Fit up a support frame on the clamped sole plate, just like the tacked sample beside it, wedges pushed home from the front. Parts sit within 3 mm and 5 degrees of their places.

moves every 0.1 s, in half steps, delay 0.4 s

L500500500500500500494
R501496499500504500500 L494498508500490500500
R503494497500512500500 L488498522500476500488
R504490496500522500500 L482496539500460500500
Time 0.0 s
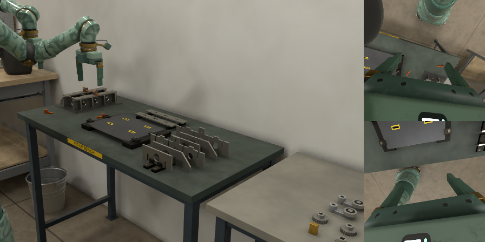C518 R409591642500600499579500438110e345566655 L336586685499600499421500562110e280516729

R507484496500528500500e508476514 L475494555500446500488
R510482493500532500500e510472516 L470492562500436500500
R510482493500536500500 L469494566500432500488
R510484493500536500500 L469494566500432500500
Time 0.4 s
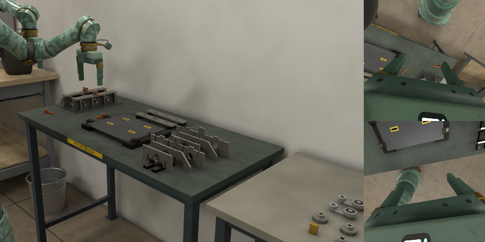C518 R410591642500600499575500434110e345565655 L335585688499600500414500552092e278516730

R511482492500536500500 L470492564500430500488
R513482493500536500500 L469492566500430500500
R513482493500536500500 L469494566501432501487
R510482493499536499500 L470494567503432500500e450512520
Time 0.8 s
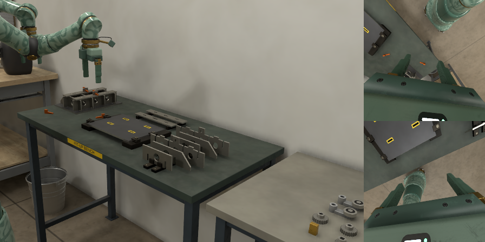C518 R412587640499600500556500417110e347560658 L329584702500600499400500507068e268516737

R511482492500536497500 L470494567501430499490
R511482492501536499500 L469494563500434500500
R511482492500536500500 L472494560500436500495
R510484493500534500500 L478494549500448500500
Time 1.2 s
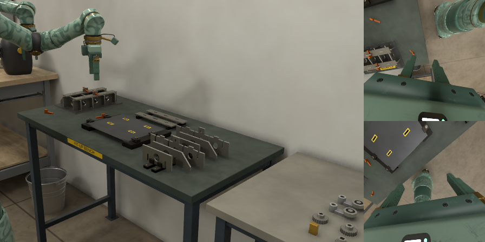C518 R415583639499600500531500405110e351555659 L322583716500600500410499456043e257517743

R510484493500532500500 L484496535500464500500
R509486495500526500500 L491498520500480500500
R506490494500518500500 L496498507501492501500
R503494497500510500500
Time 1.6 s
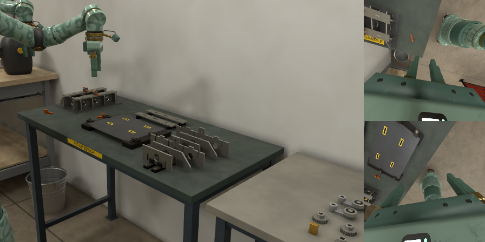C518 R417580638500600500505500400110e353551660 L316582730500600500442500419028e247520746

R501498499500504500500
hold
hold
hold
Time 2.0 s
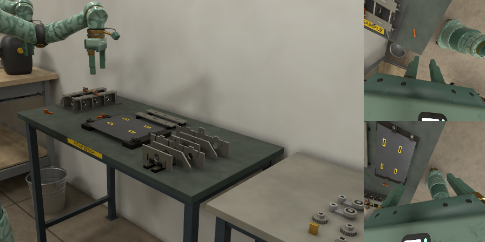C518 R419577637500600500487500401110e356547661 L314581734500600500453500412028e243520747

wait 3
L500500497
R499506499e500504503 L500506497e499506501
R499520499e498508510 L499520499e499514501
R500532500e498514513 L500532500e500524503
R500542500e498522513 L500542500e500532503
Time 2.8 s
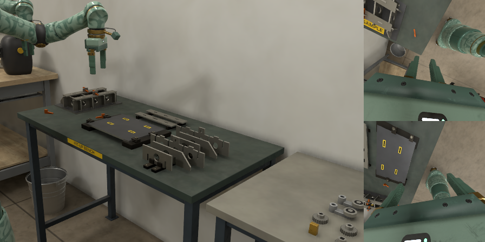C518 R419577637500600500486500401110e356547661 L315581734499600500453500412028e244520747

R500552500e497530511 L500552500e500540503
R500554500e496534510 L500556500e500544503
R500544500e497530508 L500544500e500538503
R499536499e500528508 L499536499e498532504
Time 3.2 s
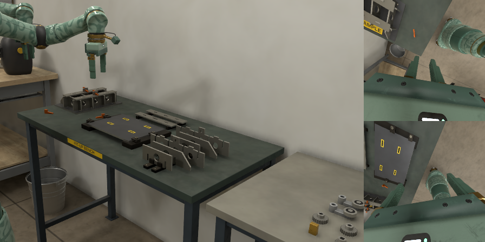C518 R419583637500600500486500401110e355549663 L315587734500600500453500412028e244523747

R499536499e500530508 L499536499e498534504
R499540499e500530508 L500540500e500536506
R500540500e500530508 L500540500e500538506
R500538500e503530509 L499538499e500536506
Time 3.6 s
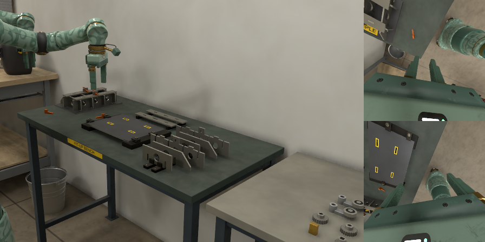C518 R419594637500600500486500401110e355555665 L315597734500600500453500412028e244531748

R500538500e501532510 L499538499e500536506
R499540499e501532510 L500540500e500538506
R499540499e501530510 L500540500e500538506
R500538500e501528510 L500540500e500536506
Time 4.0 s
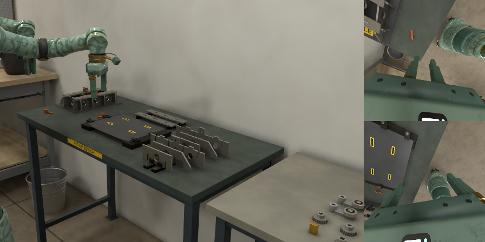C518 R419602637500600500486500401110e355562666 L315606734500600500453500412028e245539749

R500534500e503524511 L499534499e500534506
R499526499e504518513 L499524499e498528507
R499512499e503504511 L499512499
Re500496506
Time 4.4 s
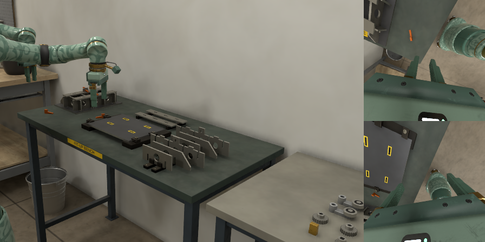C518 R419611637500600500486500401110e356568668 L315615734500600500453500412028e245547750

R499498499
hold
hold
hold
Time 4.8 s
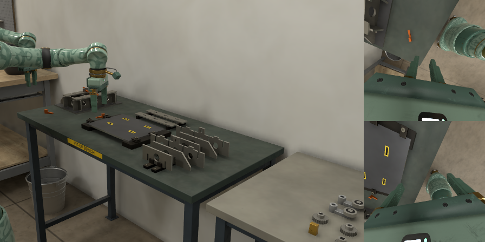C518 R419616637500600500486500401110e356572671 L314619734499600500453500412028e245553752

L500500500 B500499500
B501495499
B502489498
B503483497
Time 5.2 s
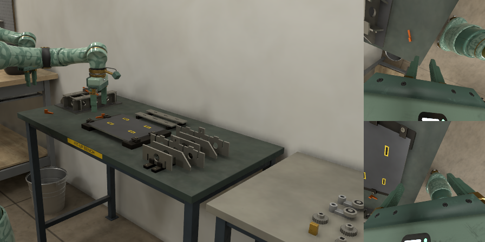C518 R419616637500600500486500401110e356571671 L314619734499600500453500412028e245553751

B504478495
B505473494
B506467494
B507462493
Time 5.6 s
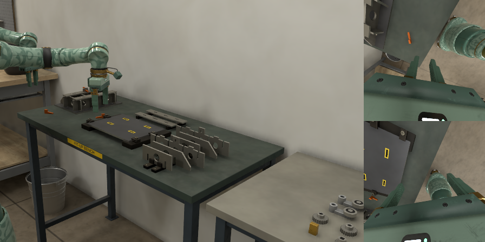C518 R421615635500600500486500401110e358571670 L317619732500600500453500412028e248553750

B508458492
B509453491
B510449490
B510446489
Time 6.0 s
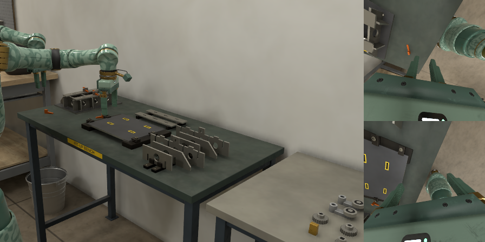C518 R433615626500600500484500401110e369571663 L331619725500600500451500413028e260553745

B510442488
B511439488
B512436488
B512434487
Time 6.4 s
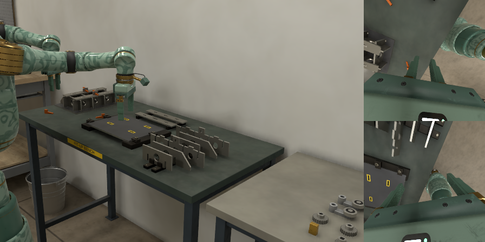C518 R452615612500600500481500402110e388571651 L352619714500600500449500414028e281553736

B512432487
B512431487
B513431486
B513430486
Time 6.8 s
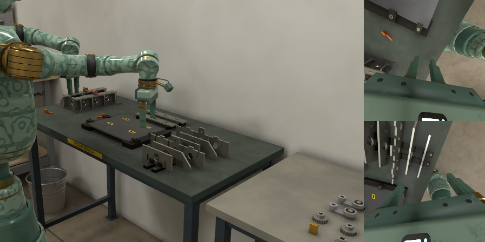C518 R475616592500600500478500403110e412571634 L379619698499600500446500416028e308553723

B513430486
B513430486
B512430486
B512432487
